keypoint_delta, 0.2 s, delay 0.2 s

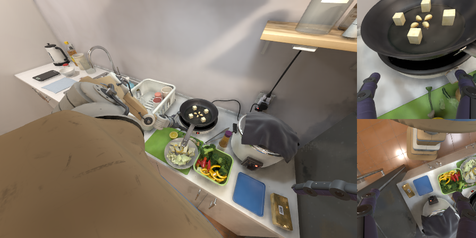R 250 229 -6, 0 100 0, -58 0 81, 126, tips 0 -74 146, 0 74 147. L 18 637 556, 50 67 55, 63 17 -76, 126, tips 0 77 145, 0 -74 147. Base. Head 54 47. Camera 703, 0 73 68, 100 0 0

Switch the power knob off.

R500500500i500500500 L484513508498501501499499501t500495502 B500500500 E500500
